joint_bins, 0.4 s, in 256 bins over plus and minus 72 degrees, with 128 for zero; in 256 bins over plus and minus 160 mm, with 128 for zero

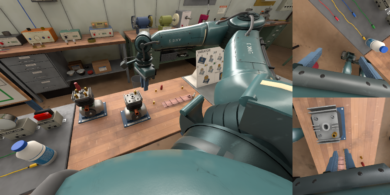R joints 126 64 -125 114 -77 82 146, 404 -304 173, -1 0 -100, 98 -20 -1, 20. L joints 122 76 -103 106 -77 105 -137, 391 391 259, -1 0 -100, 21 -98 0, 110. Torso joints 262. Base. Head -40 45. Camera 92 -52 496, 54 -46 -71, -64 -77 0

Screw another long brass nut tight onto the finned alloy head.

119 153 134 120 114 135 52 55 128 128 128 128 128 128 128 255 128 128 128 128 128 128
